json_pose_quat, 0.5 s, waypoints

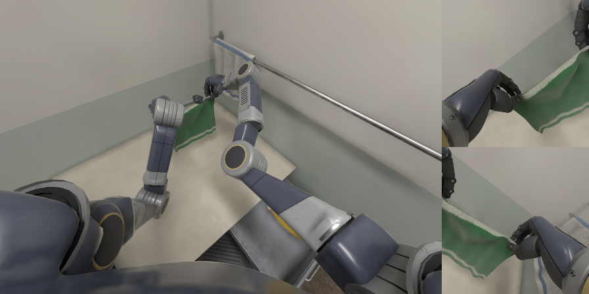R 675 148 1109, 15 31 -94, 58 74 34, 2, tips 21 40 123, 21 58 125, 4 54 124, -12 51 121, -28 53 110. L 526 284 1108, 30 17 -94, -70 -63 -33, 1, tips 15 -41 123, 21 -57 126, 4 -57 125, -13 -51 122, -28 -52 109. Base. Head 9 54. Camera 107 12 1525, 57 9 -81, 15 -99 0
{"right": {"position": [0.675, 0.148, 1.109], "rotation": [0.020, 0.312, 0.934, 0.174], "gripper": 0.002, "thumb": [0.021, 0.040, 0.123], "index": [0.021, 0.058, 0.125], "middle": [0.004, 0.054, 0.124], "ring": [-0.012, 0.051, 0.121], "little": [-0.028, 0.053, 0.110]}, "left": {"position": [0.526, 0.284, 1.108], "rotation": [0.140, -0.897, 0.407, -0.102], "gripper": 0.001, "thumb": [0.015, -0.041, 0.123], "index": [0.021, -0.057, 0.126], "middle": [0.004, -0.057, 0.125], "ring": [-0.013, -0.051, 0.122], "little": [-0.028, -0.052, 0.109]}, "base": [0.000, 0.000, 0.000], "head": [0.149, 0.949]}

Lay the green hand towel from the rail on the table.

{"right": {"position": [0.596, 0.062, 0.950], "rotation": [0.051, 0.299, 0.922, 0.239], "gripper": 0.001, "thumb": [0.019, 0.065, 0.111], "index": [0.020, 0.041, 0.119], "middle": [0.005, 0.048, 0.121]}, "left": {"position": [0.446, 0.199, 0.951], "rotation": [0.209, -0.881, 0.404, -0.127], "gripper": 0.000, "thumb": [0.019, -0.068, 0.110], "index": [0.020, -0.040, 0.119], "middle": [0.004, -0.048, 0.121], "ring": [-0.013, -0.050, 0.122]}}
